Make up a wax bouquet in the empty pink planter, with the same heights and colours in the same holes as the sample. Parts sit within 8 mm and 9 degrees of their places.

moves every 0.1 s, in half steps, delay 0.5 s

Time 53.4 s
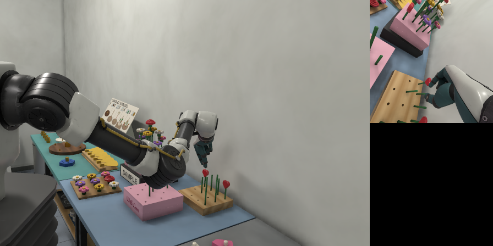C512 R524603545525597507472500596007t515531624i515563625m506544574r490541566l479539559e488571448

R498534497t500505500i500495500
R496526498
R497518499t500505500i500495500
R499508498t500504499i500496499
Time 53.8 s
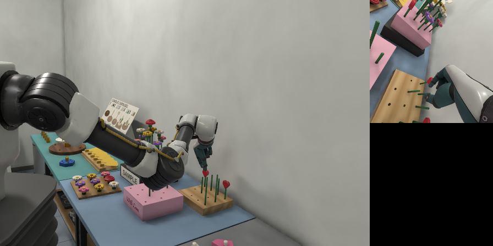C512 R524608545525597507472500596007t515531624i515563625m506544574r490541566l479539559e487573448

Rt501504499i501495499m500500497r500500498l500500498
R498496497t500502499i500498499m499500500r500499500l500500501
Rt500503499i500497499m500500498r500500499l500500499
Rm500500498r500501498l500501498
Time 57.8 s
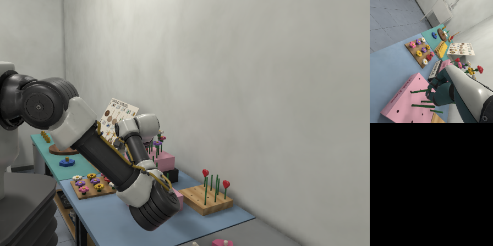C512 R463603518520597517436500577000t515538624i516556625m506544569r490541561l478540555e486585421

hold
hold
R497498499
R496500500
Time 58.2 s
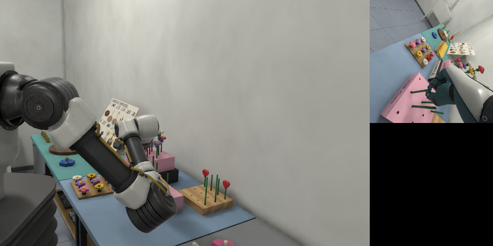C512 R462604519520597516436500577000t515538624i516556625m506544569r490541561l478540555e484587422

R496504500
R497508499
R499514498
R501518497
R500520496
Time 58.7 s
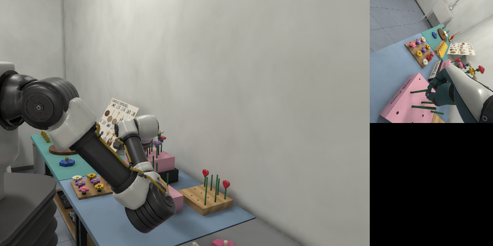C512 R462604519520597516436500577000t515538624i516556625m506544569r490541561l478540555e483588422

R500522496
R501520497
R499514498
R497508499
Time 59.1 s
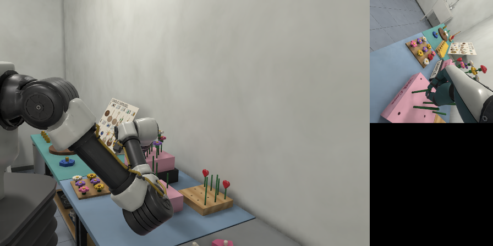C512 R462607519520597516436500577000t515538624i516556625m506544569r490541561l478540555e482589421

hold
hold
hold
R498494501t500501500i500499500
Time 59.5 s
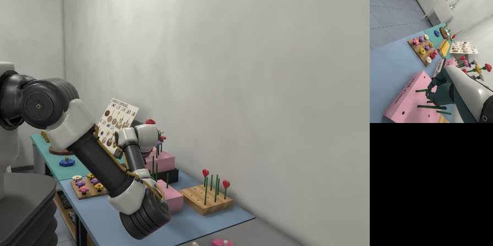C512 R463612518520597517436500577000t515538624i516556625m506544569r490541561l478540555e481590419

R498492501t500501500i500499500
R497480499t500498500i500502500
R497464499t500496500i499504500
R497442499t500496500i499504500
R499426503t500497500i499504500m500500501r500500501l500500501
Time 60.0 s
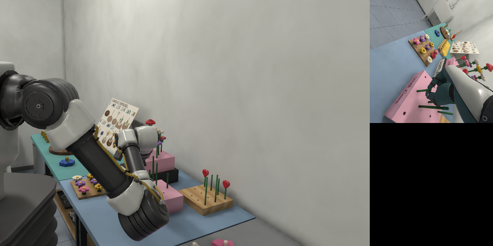C512 R463612518520597516436500577000t515538624i516556625m506544569r490541561l478540555e480590419

R511414510499502503500t500497500m500500502r500500502l500500502
R528414518498504504500i499503500m500500502r500499503l500500503
R553426533496506505500i500502500m500500502r500499503l501499503
R574444548495510508500m500500502l500500502
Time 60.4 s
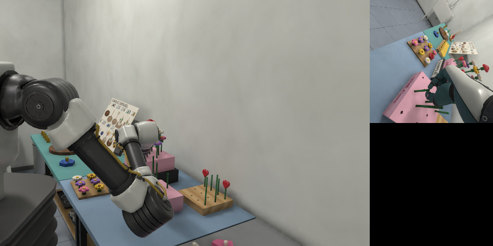C512 R463605518520597517436500577002t515534624i516559625m506544569r490541561l478540555e484587420

R586464555496512509500m500500502r500500502l500500502
R593480555496512509500l500500501
R599492547495512508500m500500501
R603498537495512508500
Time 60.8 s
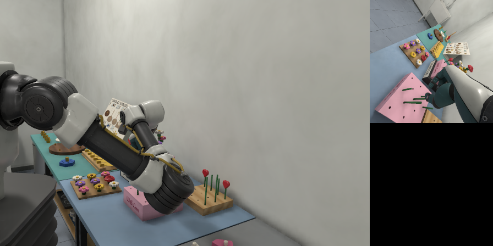C512 R467590521519597515437500578006t515532624i515561625m506544571r491541564l478539557e494576425

R607500521495512508500
R608500504495512508500
R610504488495512508500
R607510479495512508500
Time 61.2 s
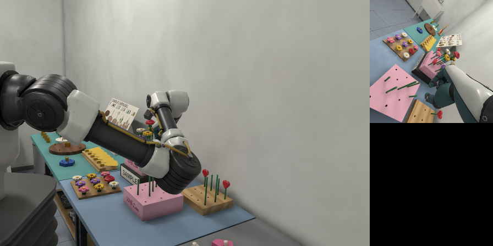C512 R487584532513599510444499583007t515531624i516562625m506544573r491540566l478539560e498567434

R604524473496512505500
R594538473496512505500
R572552476496508505500
R549562484498506504500
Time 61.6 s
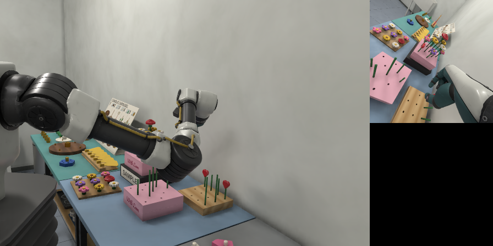C512 R513585535506600504453499588007t515531624i516562625m506544574r491540566l478539560e499560441

R524556490498504501500
R506536494
R498514497
hold
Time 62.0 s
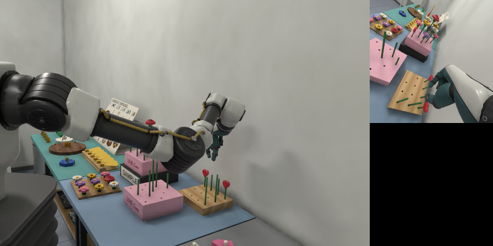C512 R532592530501600501460499592007t515531624i516562625m506544574r491540566l478539560e500557442

hold
hold
hold
hold
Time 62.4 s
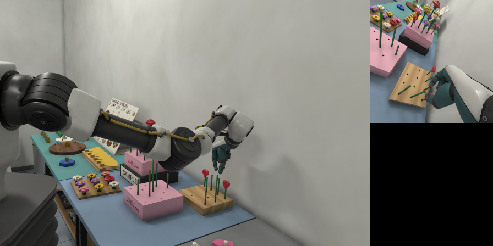C512 R537603529500600500462500592007t515531624i516562625m506544574r491540566l478539560e498558446

R495496496
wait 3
R497506495
R497516495t500504500i500497500
R495522496
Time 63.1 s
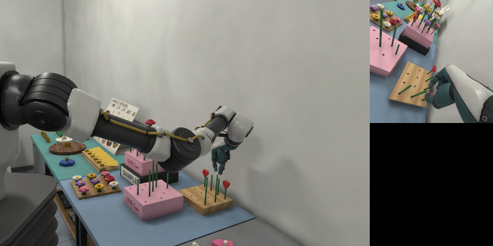C512 R537603529500600500462500592007t515531624i516562625m506544574r491540566l478539560e498558446

R496518498i500496500
R496510498t500503500i500496500
Rt500501500i500499500
Rt500503499i500497499m500499498r499500498l501500498
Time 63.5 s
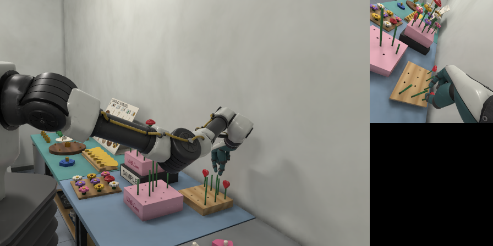C512 R537604528500600500462500592007t515531624i516562625m506544574r491540566l478539560e498558446

Rt500501500i500499500m500499501r499500500l501500500
Rt500502499i500497499m500500499r500500498l500500499
Rm500500497r500501498l500501498
Rt500502499r500500497l500500498
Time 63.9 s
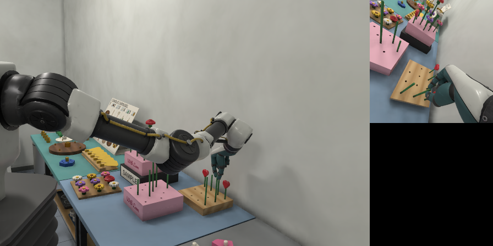C512 R537608529500600500462500592000t515536624i516558625m506544574r491540566l478539560e497560447

Ri500498500m500500497r500500497l500501498
R497494495m500500498r500500498l500500498
R496492490
R496486486m500500499r500501499
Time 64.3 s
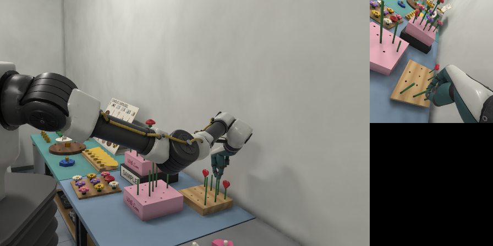C512 R537608529500600500462500592000t515537624i516556625m506544573r490540565l479539559e497560447

R495476489
R496466493
R493458497
R487454501500502500500
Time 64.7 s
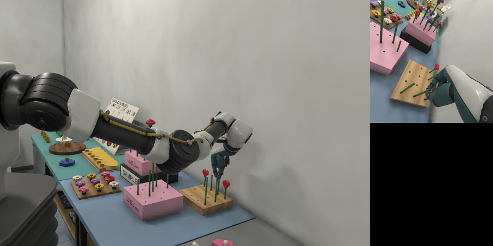C512 R537608528500600500462500592000t515537623i516555625m507544569r490540561l478540556e497560446

R467454511500508500500
R444456523500512500500
R426462536500516500500
R414466547501522502500
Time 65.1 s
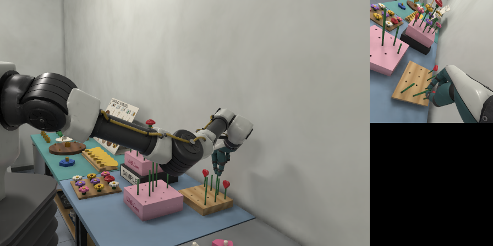C512 R537603527500600500462500592000t515537623i516555625m507544569r490541561l478540555e499559443

R408472538500524500500t501502500
R406474518500524500500
R408478489500524500500
R413480462501524502500t500503499i500497499
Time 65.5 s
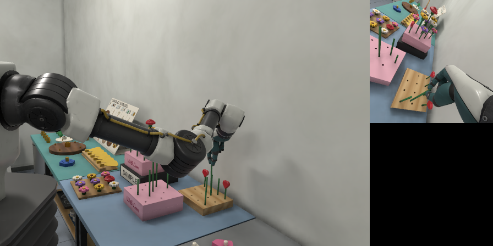C512 R526594532500600500470500595000t515537623i516555625m507544569r490541561l478540555e500560440

R415486447501522502500
R416492444498520501500
R427504458498514501500
R448514476499508503500
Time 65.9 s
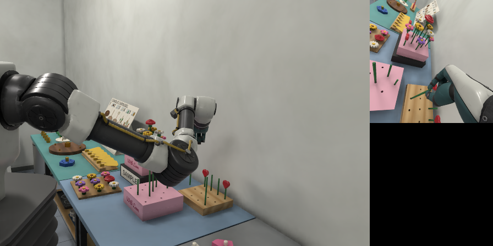C512 R507589537501600500487500599000t515537624i516555625m507544569r490541561l478540555e497566438

R470522490
R487522498
R496514500500500500500
hold
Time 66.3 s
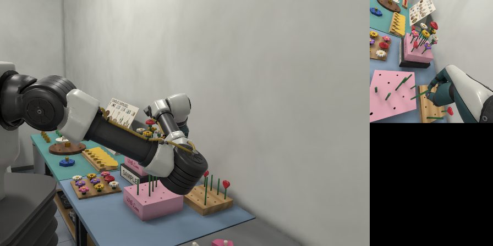C512 R491587527501600500501500600000t515537624i516555625m507544569r490541561l478540555e501564427

hold
hold
hold
R498498501
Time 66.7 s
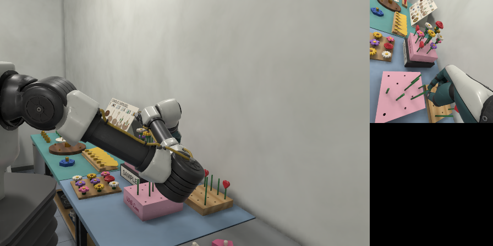C512 R486592525500600500503500600000t515537623i516555625m507544569r490541561l478540555e499568424

R499498503
R499498503
hold
hold
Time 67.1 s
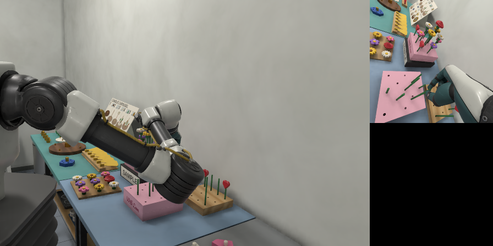C512 R486592525500600500503500600000t515537623i516555625m507544569r490541561l478540555e499568424

hold
R500500507
R501502516
R501502516
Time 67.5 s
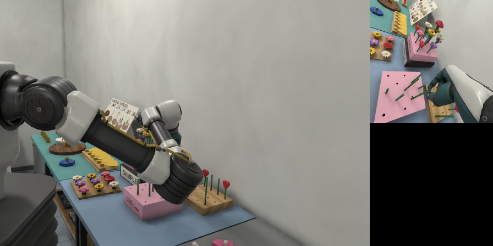C512 R486592525500600500503500600000t515537623i516555625m507544569r490541561l478540555e499569425

R499500510
R498498504
hold
hold
hold
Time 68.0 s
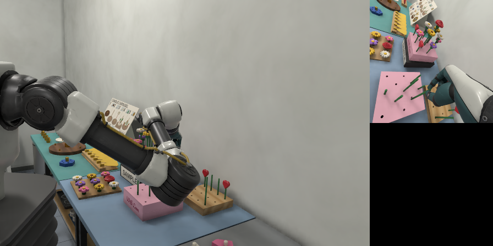C512 R487593527500600500503500600000t515537623i516555625m507544569r490541561l478540555e496572427

hold
R497504499
R498512497
R497516492
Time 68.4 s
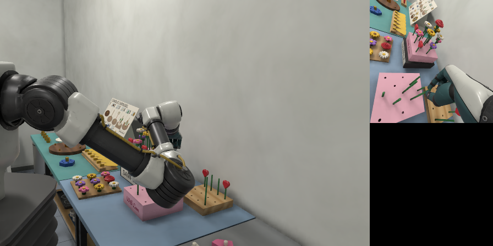C512 R487594528500600500503500600000t515537623i516555625m507544569r490541561l478540555e494574429

R496516490
R494520487
R495522484
R496520490
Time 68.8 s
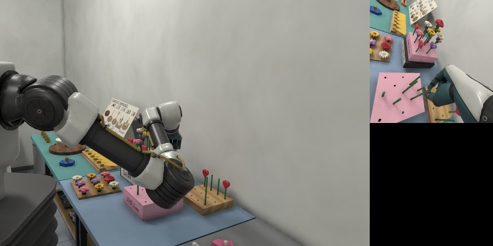C512 R487595528500600500503500600000t515537623i516555625m507544569r490541561l478540555e494574429

R498514497
R497508499
hold
hold
